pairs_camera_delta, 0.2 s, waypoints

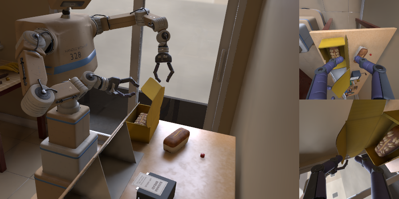R -74 -48 1293, 84 14 52, -42 78 47, 30, tips 0 -25 146, 0 22 147. L 77 -109 1474, 1 100 4, 97 0 -25, 28, tips 0 22 146, 0 -22 147. Base. Camera 1628, 8 -90 -42

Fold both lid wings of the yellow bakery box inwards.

R: position x=-4 y=-3 z=-22 rotation rx=-1.6 ry=-1.7 rz=+8.9 grip=-2 thumb thumb_x=+0 thumb_y=+2 thumb_z=+0 index index_x=+0 index_y=+0 index_z=+0 | L: position x=+0 y=+0 z=+0 rotation rx=+0.0 ry=-0.1 rz=-0.1 grip=+1 thumb thumb_x=+0 thumb_y=+0 thumb_z=+0 index index_x=+0 index_y=-1 index_z=+0 | base forward=+0 left=+0 turn_left=+0.0
